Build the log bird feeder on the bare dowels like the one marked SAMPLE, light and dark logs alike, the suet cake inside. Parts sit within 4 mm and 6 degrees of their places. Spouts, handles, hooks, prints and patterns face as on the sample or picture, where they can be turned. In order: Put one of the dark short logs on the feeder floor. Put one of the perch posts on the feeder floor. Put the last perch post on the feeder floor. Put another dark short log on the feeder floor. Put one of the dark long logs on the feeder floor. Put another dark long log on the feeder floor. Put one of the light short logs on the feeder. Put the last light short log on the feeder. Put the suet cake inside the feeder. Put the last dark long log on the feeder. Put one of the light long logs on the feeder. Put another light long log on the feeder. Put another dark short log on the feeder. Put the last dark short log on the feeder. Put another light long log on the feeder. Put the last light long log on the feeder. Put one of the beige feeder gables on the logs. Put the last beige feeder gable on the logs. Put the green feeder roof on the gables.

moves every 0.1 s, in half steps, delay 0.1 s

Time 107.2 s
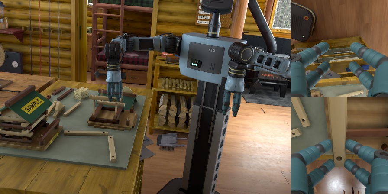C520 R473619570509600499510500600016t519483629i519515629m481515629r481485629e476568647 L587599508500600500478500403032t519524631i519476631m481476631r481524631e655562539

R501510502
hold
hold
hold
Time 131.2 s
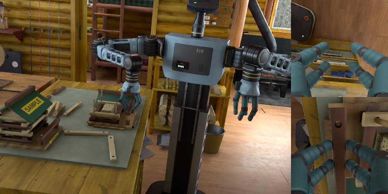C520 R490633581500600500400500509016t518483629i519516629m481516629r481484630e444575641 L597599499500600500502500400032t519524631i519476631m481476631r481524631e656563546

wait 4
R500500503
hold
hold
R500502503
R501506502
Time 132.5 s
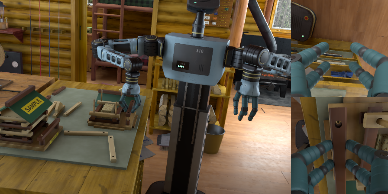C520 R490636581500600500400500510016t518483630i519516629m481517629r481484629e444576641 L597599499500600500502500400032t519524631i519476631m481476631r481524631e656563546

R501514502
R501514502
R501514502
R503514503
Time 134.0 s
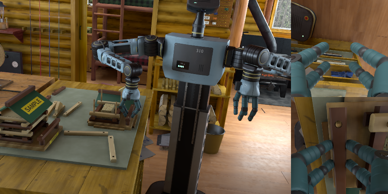C520 R490642581500600500401500510016t518483630i519516629m481517630r481484629e444578641 L597599499500600500502500400032t519524631i519476631m481476631r481524631e656563546

hold
Rt500509497i500486494m500485494r500515494
R500498503t500503499i500495498m500495498r500505498
R500494503t500499500i500501500m500501500r500499500
R501482502t500497500i500503500m500503500r500497500
R498464501t500497500i500503500m500503500r500497500
R487438506
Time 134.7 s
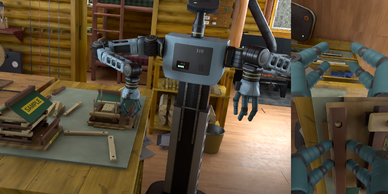C520 R490640581500600500401500510021t518481630i519518630m481519630r481482630e444577641 L597599499500600500502500400032t519524631i519476631m481476631r481524631e656563546

R469416513502498499500t500497501i500503501m500503501r500497501
R441410525t500497501i500504501m500503501r500496501
R413416535503496500500t500497501m500503501r500496501
R390432546503496500500i500503501
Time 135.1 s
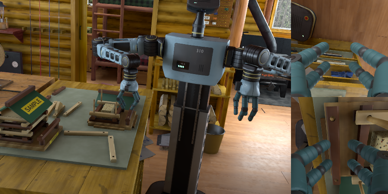C520 R485628583500600500400500509028t518478631i519522630m481522630r481478630e443572649 L597599499500600500502500400032t519524631i519476631m481476631r481524631e656563546

R376446550503496500500
R368462554504494499500t500499500
R367472555m500501500
R364480555504494502500
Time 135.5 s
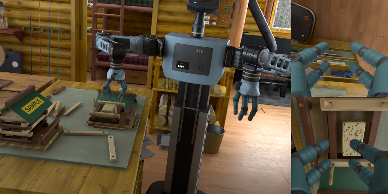C520 R466620590501600502400501507032t518476631i519524631m481523631r481477631e446567665 L597599500500600500502500400032t519524631i519476631m481476631r481524631e656563546

R362488556504494502500r500499500
R362494556
R362500556504496502500
R362506556504496502500e509498524
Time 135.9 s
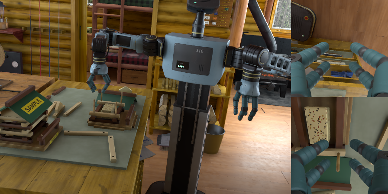C520 R444618599501600503400501504032t518476631i519524631m481524631r481476631e449564674 L597599499500600500502500400032t519524631i519476631m481476631r481524631e656563546

R362510556504494502500e506502513
R364516555504494502500e501506504
R365522556504494502500
R367528555
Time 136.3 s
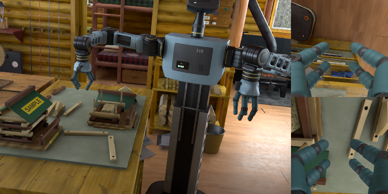C520 R423620607502600505400502501032t518476631i519524631m481524631r481476631e450564676 L597599499500600500502500400032t519524631i519476631m481476631r481524631e656563546

R367534555503496503500
R370542553504494505500
R374552552505494503500
R388568546
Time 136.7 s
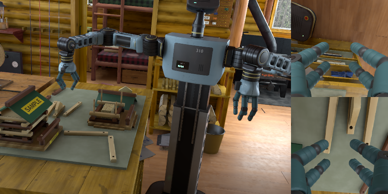C520 R402625616501600506400502498032t518476631i519524631m481524631r481476631e448565671 L597599500500600500502500400032t519524631i519476631m481476631r481524631e656563546

R404578540503496503500
R435576528
R463562518
R486540509
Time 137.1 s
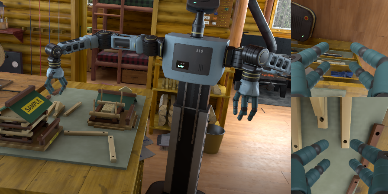C520 R387638622501600508400502496032t518476631i519524631m481524631r481476631e446569664 L596599499500600500502500400032t519524631i519476631m481476631r481524631e656563546

R495520504503500503500
R501508502
hold
hold
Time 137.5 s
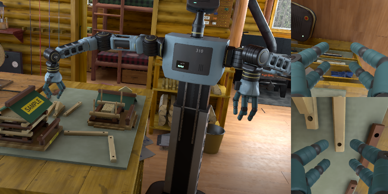C520 R386640622500600509400501496032t518476631i519524631m481524631r481476631e445569663 L597599500500600500502500400032t519524631i519476631m481476631r481524631e656563546

hold
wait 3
R506496501
hold
hold
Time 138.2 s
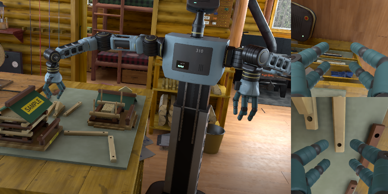C520 R386640622500600509400500496032t518476631i519524631m481524631r481476631e445569664 L597599499500600500502500400032t519524631i519476631m481476631r481524631e656563546

R503498500
hold
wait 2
R501510502
R503524503
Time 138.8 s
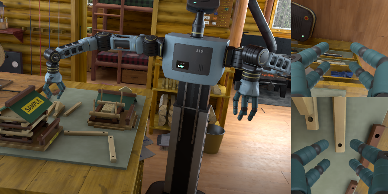C520 R386641622500600509400501496032t518476631i519524631m481524631r481476631e445569663 L597599499500600500502500400032t519524631i519476631m481476631r481524631e656563546

R503544503
R503556503
R501552502
R503540500
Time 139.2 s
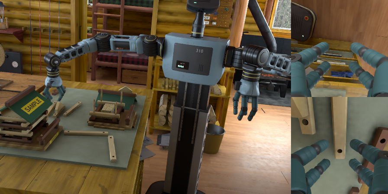C520 R386648622500600509400501497032t518476631i519524631m481524631r481476631e445571661 L597599499500600500502500400032t519524631i519476631m481476631r481524631e656563546

R503522500
hold
hold
hold
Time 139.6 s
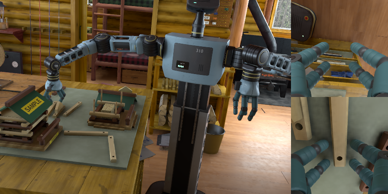C520 R386651622500600509400500497032t518476631i519524631m481524631r481476631e445572661 L597599500500600500502500400032t519524631i519476631m481476631r481524631e656563546

hold
R501502502t500505500i500495500m500495500r500505500
R501504502t500504500i500497500m500497500r500503500
Rt500508498i500487497m500487497r500513497
Rt500514495i500476492m500479492r500521492
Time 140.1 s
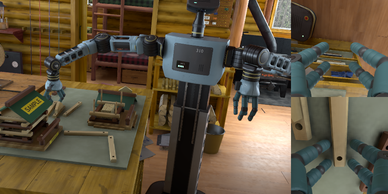C520 R386651622500600508400500497027t518480631i519523631m481519630r481481630e445572660 L597599499500600500502500400032t519524631i519476631m481476631r481524631e656563546

Rt500515494i500473489m500477490r500523490
R504500502i500480492r500519492
R504490502m500482492
R504474502t500511496
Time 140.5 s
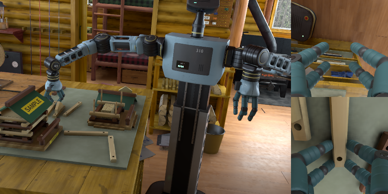C520 R386651622500600509400500497016t518484629i519516629m481515629r481485629e445572660 L597599499500600500502500400032t519524631i519476631m481476631r481524631e656563546

R507446502
R516420500
R543402493
R575398487500504500500
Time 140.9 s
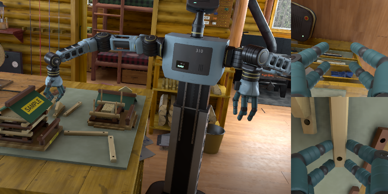C520 R388641621500600509400500496016t518484629i519516630m481515629r481485629e446569665 L597599499500600500502500400032t519524631i519476631m481476631r481524631e656563546

R603404483500506500500
R620412479500506500500e523480566
R632420477500506500500e524484555
R637428475500508500500
